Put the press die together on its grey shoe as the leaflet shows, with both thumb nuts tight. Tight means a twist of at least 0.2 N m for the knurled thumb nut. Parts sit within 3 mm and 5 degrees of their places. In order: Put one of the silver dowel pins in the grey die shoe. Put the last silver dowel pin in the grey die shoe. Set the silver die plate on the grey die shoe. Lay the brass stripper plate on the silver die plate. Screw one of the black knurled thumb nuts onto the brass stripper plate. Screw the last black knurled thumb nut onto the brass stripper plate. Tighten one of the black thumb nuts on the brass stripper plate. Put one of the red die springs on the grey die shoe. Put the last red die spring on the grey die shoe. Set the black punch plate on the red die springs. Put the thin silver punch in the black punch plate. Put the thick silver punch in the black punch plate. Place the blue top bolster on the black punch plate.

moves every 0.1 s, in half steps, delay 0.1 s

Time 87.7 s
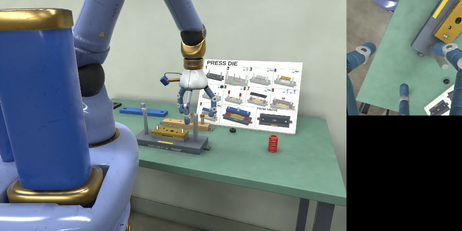C520 R514577462500600500540500592098t500442647i549529646m450529647e478465409

R475510519493512503500e499488540
R470510523493512503500e498488545
R467510526492514502500e494488551
R463510528490518500500e490488556
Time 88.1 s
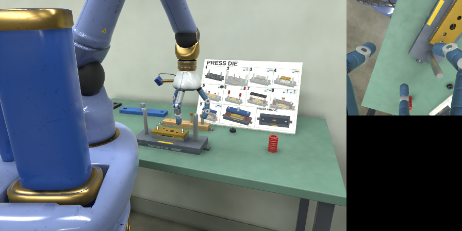C520 R508579467498600495548505588098t500442647i549529646m450529647e478463417

R460508530491522499500e483486559
R457506531492524497500e475484561
R456502533492526494500e466486559
R456498533494528491500e460486555
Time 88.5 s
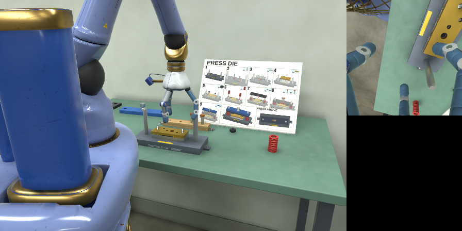C520 R499581473498599489562510578098t500442647i549529646m450529647e474460430

R454494534495530489500e451484549
R454490534499532487500e446486543
R455488537502532487500e441486532
R454484539506532487500e439486521
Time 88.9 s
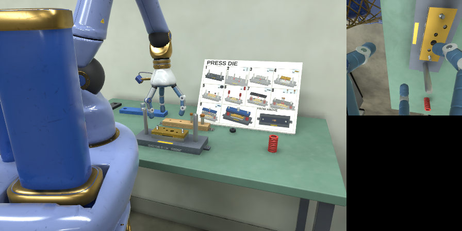C520 R490580480505599486578505562098t500442647i549529646m450529647e464457440

R452482537511532488500e439488511
R451478536514532490500e440488500
R449476538516532491500e445490489
R448476537519532494500e450492480
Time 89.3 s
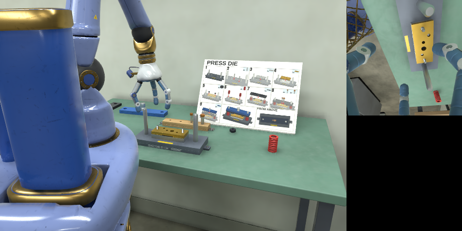C520 R480575488510599492591494541098t500442647i549529646m450529647e451454443

R447476534521530498500
R448474532522528500500
R451476529519526504500
R451478525518524505500e484498467
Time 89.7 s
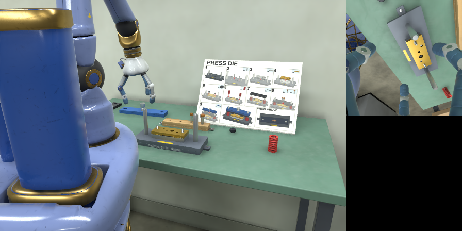C520 R468570496512599505597487518098t500442647i549529646m450529647e441453437

R454480521517522507500e492500465
R458480519516518509500e496500468
R464484514513516509500e497500473
R470488511510512510500e499500477
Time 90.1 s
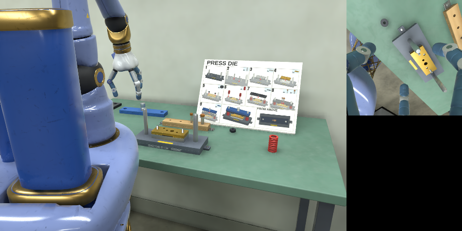C520 R458565501509598516600491500098t500442647i549529646m450529647e438452429

R477490508507508507500e500500483
R484492506507506505500e501500488
R491496503
hold
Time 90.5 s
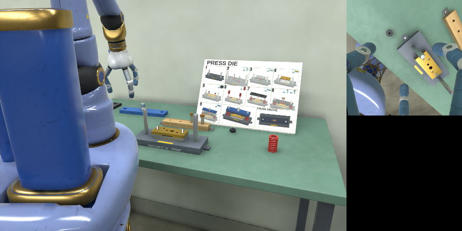C520 R454564502506598520600495495098t500442647i549529646m450529647e438453427

hold
R499502502499500502500t500502500i499499500
R494518513t500508500i494497500m505497500
R489536526496500502500t500513500i490494500m510494500
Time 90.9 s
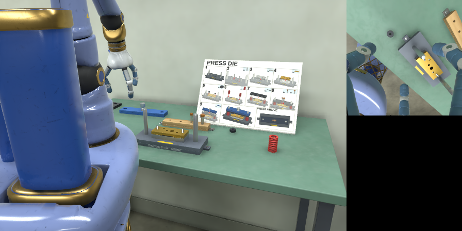C520 R454565503505598519600496495094t500445647i548528646m451528647e439452429

R488556538492500502500t500510500i489494500m510494500
R486572541489500502500t500508500i490494500m510494500
R483584535488500504500t500510500i490494500m510494500
R483588525488500504500t500503499i496497499m504498499
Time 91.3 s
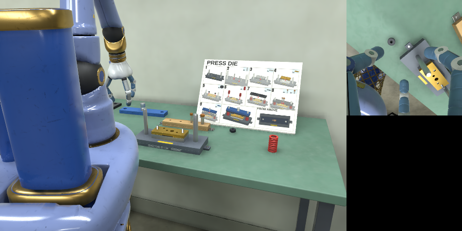C520 R451578510504599512600497495070t500457647i536521646m462522647e441454445

R483590507488500504500t500515497i483490495m518490495
R481588492488500504500t500504500i497498500m503498500
R482580480488500504500t500507499i491495498m509495498
R484566474491500503500t500497501i505503502m496502502
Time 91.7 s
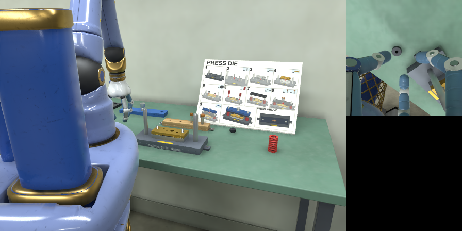C520 R447597510501600502600499495046t500467646i526515645m473516645e443461468

R490550479
R495536487499500502500t500497501
R497518493
R499506497
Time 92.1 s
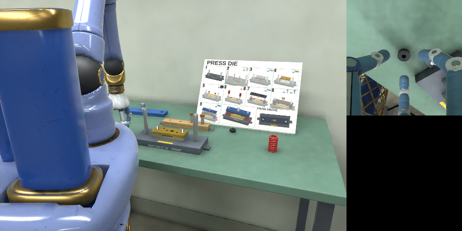C520 R445607506500600498600500495053t500465646i530517646m470517646e444468479

hold
hold
R500514500t500504500i497498500m504498500
R500530500501498498500
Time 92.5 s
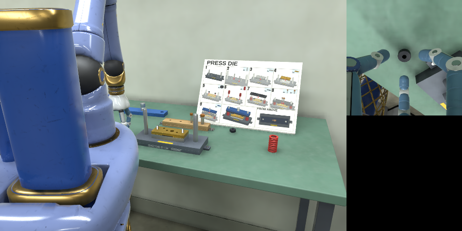C520 R445607506500600499600500495053t500465646i530517646m470517646e444468479

R501534503t500504500i497498500m504498500
R502526501t500504500i497498500m504498500
R500514500t500504500i497498500m504498500
Rt500504500i497498500m504498500
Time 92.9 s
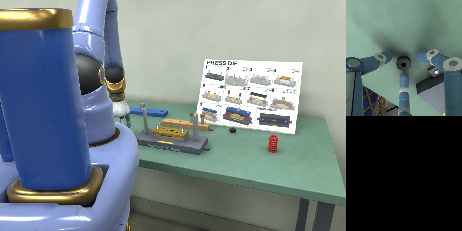C520 R445614506501600499600499496042t500471646i526515646m475514646e443472484

R500500500t500504500i497498500m504498500
Rt500504500i497498500m504498500
Rt500504500i497498500m504498500
Rt500504500i497498500m504498500
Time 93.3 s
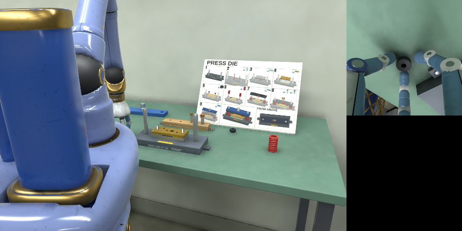C520 R445614506501600499600499496032t500476646i523513646m480512646e443473485

Rt500504500i497498500m504497500
Rt500504500i497498500m504497500
Rt500504500i496499500m504497500
Rt500499500i496499500m500499500
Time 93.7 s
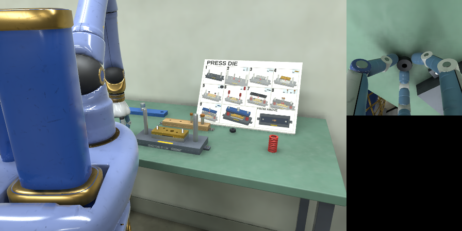C520 R445614506501600499600499496024t500480646i519510646m484509647e443473485

Ri496498501m499500500
Rt500503499i498499499m505497498
Rt500509497i493496496m511494495
Rt500508498i494497496m510495496
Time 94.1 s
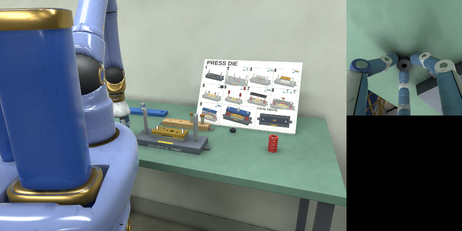C520 R445614506501600499600499496021t500481646i517510646m485509647e443473485

Rt500507497i492495496m510494495
Rt500508496i490494495m511493494
Rt500509496i489494495m512493494
hold
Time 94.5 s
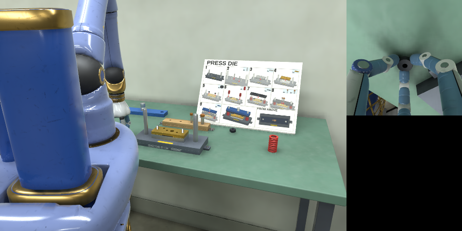C520 R445614506501600499600499496020t500482646i517509646m485509647e443473485

hold
R500476500
R502446501
R509416497
R521396495498498499500t500510496i488494494m514492493
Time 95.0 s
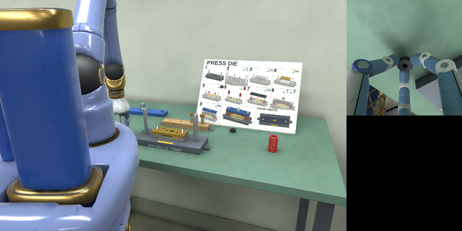C520 R445609507501600499600499496020t500482646i517509646m485509647e443469480

R542390492497494501500t500511495i486493493m515491491
R561396489499492502500t500512494i485492492m517490490
R581406485499490502500
R592418483498488499500
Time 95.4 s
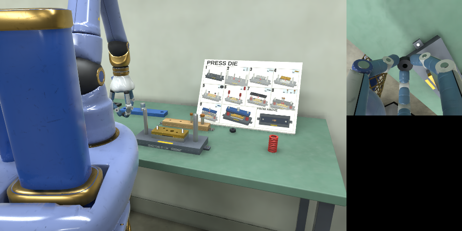C520 R455584505500600500600500501019t500483646i516510646m486509646e446456454

R603440481498486499500
R609468480498486499500
R591520485498488499500
R563570490498492499500
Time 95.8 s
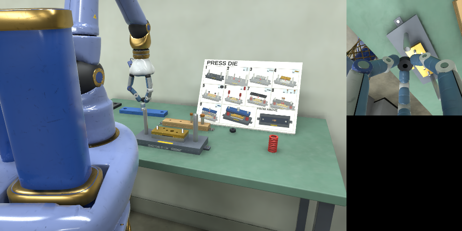C520 R477573501500600500599500510019t500483646i516510646m486509646e450456450

R531590494
R511582495
R501560496
R500538500
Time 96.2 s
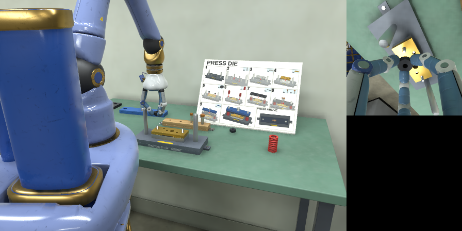C520 R482589500500600499599500513019t500483646i516510646m486509646e456460461

R500518500
Rt500508497i490495496m512494494
hold
hold
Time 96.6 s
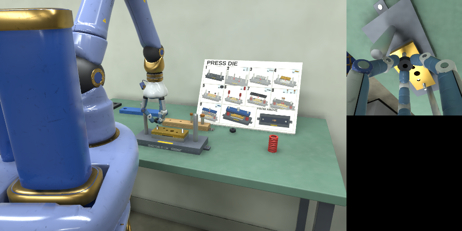C520 R482594500500600499599500513019t500483646i517510646m486509646e458462465

R500502500i489495495
R500506500498500499500
R498508499
R498510499
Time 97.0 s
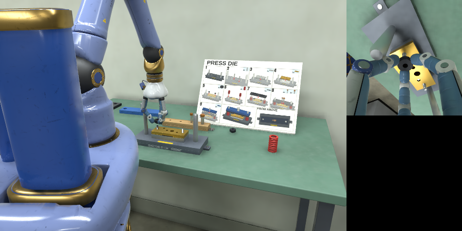C520 R482595500501600498599499513020t500483646i517510646m486509646e458463466

R499510497
R500510500
R500510500
R500510500e508506506
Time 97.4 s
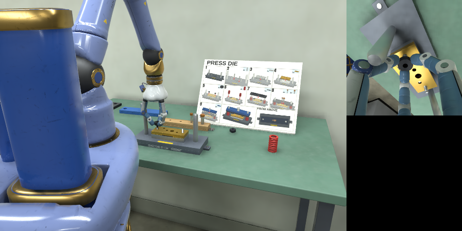C520 R482597500501600498599499513020t500483646i517510646m486509646e459464468

R500510500e508506506
R500510500e505506506
R500508500e504504505
Re502502501
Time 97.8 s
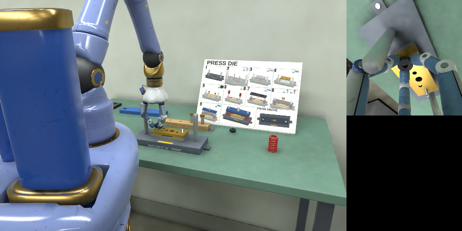C520 R482599500501600498599499513020t500483646i517510646m486509646e460465469

R500500500t501510495i487494494m515492492
Rt501510495
Rt501510495
Rt501510496
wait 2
R503498499t501506497i492497496m509495495
Rt500501499i498499499m502499499
R503498499t500499500i501500500m499500500
Rt500499500i501501500m499501500
R501498496t500499500i501502500m498501500
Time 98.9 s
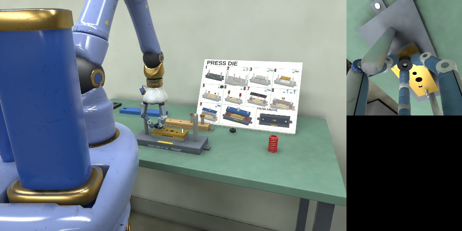C520 R482599499501600498599499513023t500481647i518510646m484509647e460465468

R497498493t500498500i502502500m498502500
R496500488t500493500i506504500m492505500
R497500483t500492500i508505500m492505500
R506500477i507504499
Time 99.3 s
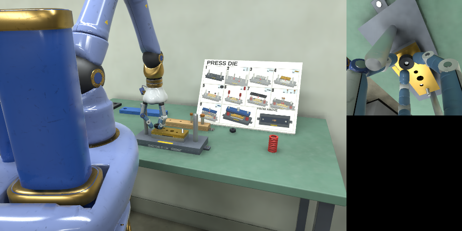C520 R482599498501600498599499513030t500477647i522513647m482511647e460464467

R513500470t500497500i504503499m497501500
R507500466
R492500465m499500500
R473500472i498499500
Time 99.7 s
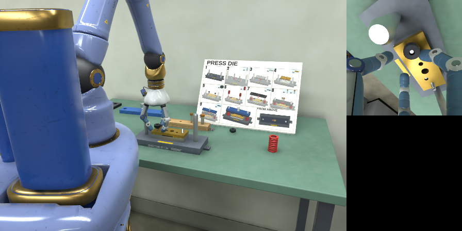C520 R483599491501600498599499513046t500471647i530519646m475514647e461463464

R461500485i497497500
R460500509i497494500
R465500529i498488500
R485502543i505486501
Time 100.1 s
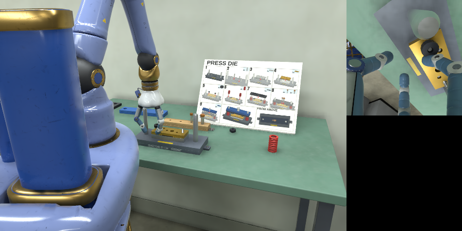C520 R477599490501600498599499512042t500471647i518525644m475515647e457462464

R509504547i512490503
R529504532i515499505
R539504510i514504505
R537502489i512504503
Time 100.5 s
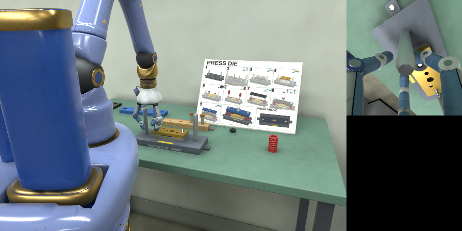C520 R478599497501600498599499513039t500471647i523506645m475515647e458464467

R529500476i506506502
R511500466i500505501
R493500464i496503500
R474500470i491501499
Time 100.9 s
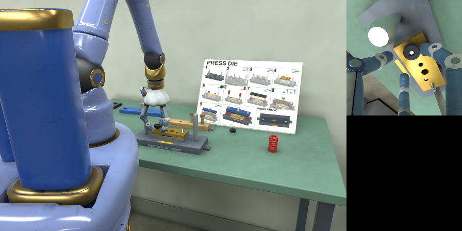C520 R483599492501600499599499513051t500471647i541515649m475515647e461463464

R461500483i486497498
R457500506i484492497
R462500527i485484496
R483500539i491480497
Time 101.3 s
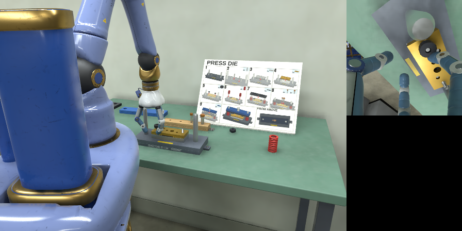C520 R478599490501600498599499511050t500471647i525533647m475515647e457462465

R502500543i499474498
R517500531502494501500i507474499
R526498515i515476501
R527498499i521480504
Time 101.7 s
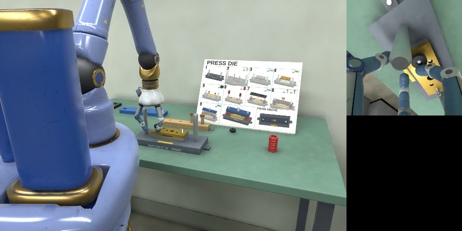C520 R479600495501600498599499511039t500471647i505524640m475515647e458464467

R520500485i523485504
R505500475i524490504
R490502469i523494504
R471502475i519495503
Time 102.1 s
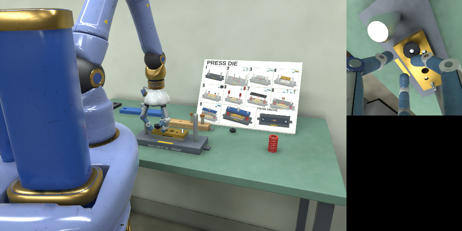C520 R484599492501600499599499513037t500471647i520510643m475515647e461463465

R457502488i514494502
R453504511
R460504533i511486501
R484504547i517489502
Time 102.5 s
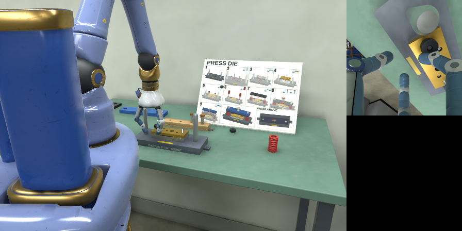C520 R478599489501600499599499512041t500471647i523516645m475515647e458462463

R512504542i501502501
R528500522i491504500
R535500505i490505500
R535500488i492505499
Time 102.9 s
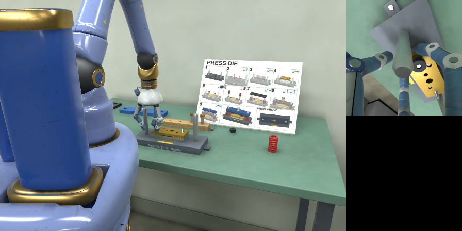C520 R478600497501600498599499513046t500471647i534509647m475515647e458464468

R527500475i495504499
R509500465i494502499
R490500462i492501499
R472498471i492498498
